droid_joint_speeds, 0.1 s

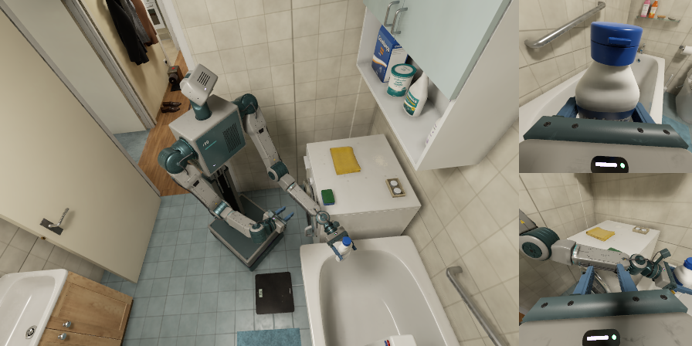R joints 16 -8 103 -116 100 -63, 534 1 224, 2 94 -34, 100 -2 0, 42. L joints 33 -8 42 -112 11 -77, 841 89 20, 91 -27 -31, -29 -96 0, 79. Torso joints 879. Camera 959 -436 1305, -51 38 -77, 72 67 -14

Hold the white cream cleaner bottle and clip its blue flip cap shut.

[0.01, 0.00, -0.01, 0.00, 0.00, 0.00, 0.56, 0.25, 0.05, -0.35, 0.83, -0.64, -0.58, 0.38, 0.000]
